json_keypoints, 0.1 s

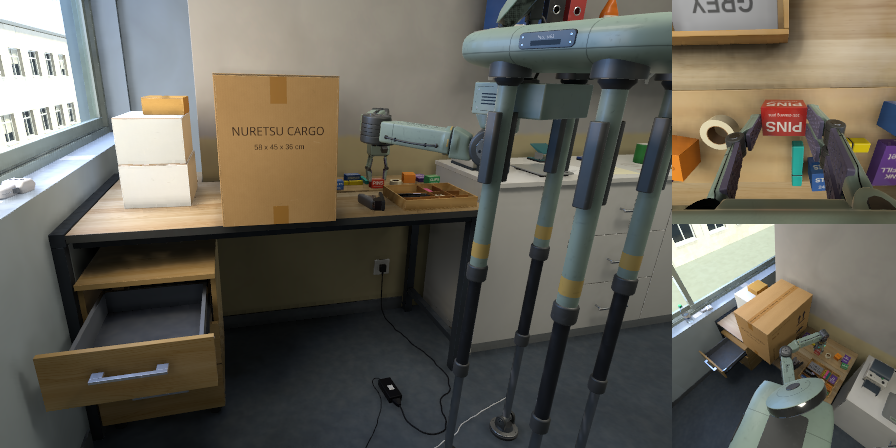R 820 -62 806, 0 0 -100, 32 95 0, 56. Base. Camera -552 1018 1194, 79 -51 -33, -53 -85 2
{"arm": {"points": [819.6, -61.8, 925.5, 807.5, -97.9, 805.6, 831.8, -26.1, 805.5]}, "base": [0.0, 0.0, 0.000]}

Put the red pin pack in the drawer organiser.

{"arm": {"points": [819.7, -61.9, 925.4, 808.5, -95.2, 805.4, 830.9, -29.1, 805.3]}}
